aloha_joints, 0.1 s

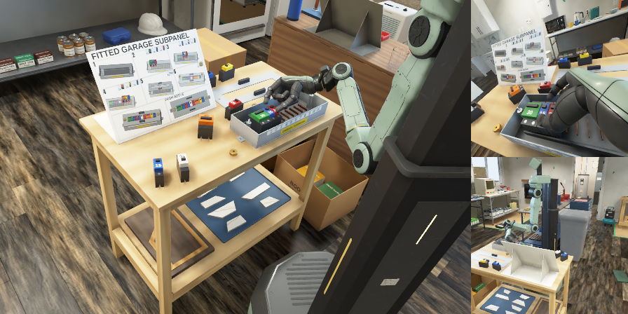R joints -4 0 115 58 -92 3, 431 255 98, -46 65 -61, 82 57 -1, 27, tips 24 25 148, 22 87 150, 8 54 76, -13 52 68. Torso joints 608. Base. Camera -681 572 797, 75 -14 -64, -9 -99 10
[-0.071, -0.003, 2.002, 1.020, -1.604, 0.052, 0.23, 0.024, 0.025, 0.148, 0.022, 0.087, 0.150, 0.008, 0.054, 0.076, -0.013, 0.052, 0.068, 0.608, 0.000, 0.000, 0.000]

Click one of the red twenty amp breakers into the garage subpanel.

[-0.177, -0.046, 2.142, 0.928, -1.557, 0.180, 0.34, 0.021, 0.015, 0.148, 0.020, 0.097, 0.150, 0.008, 0.053, 0.083, -0.013, 0.049, 0.075, 0.608, 0.000, 0.000, 0.000]
